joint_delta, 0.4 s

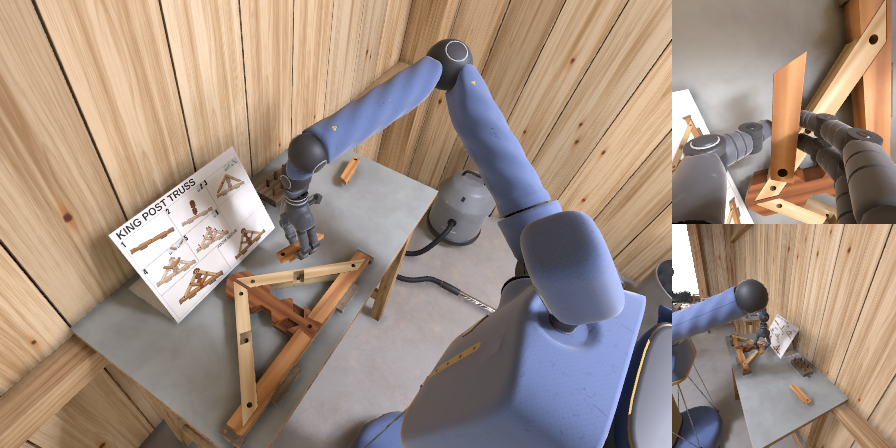R joints 120 24 -112 112 -71 25 8, 667 -37 97, -6 0 -100, -98 18 6, 23, tips 0 -23 176, 15 23 178, -15 23 178. Torso joints 647. Base. Camera 191 523 1024, 36 -56 -74, -78 -62 10

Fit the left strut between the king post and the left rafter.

R477435550499510510655485t500530485i500475490m500476491 B500500500
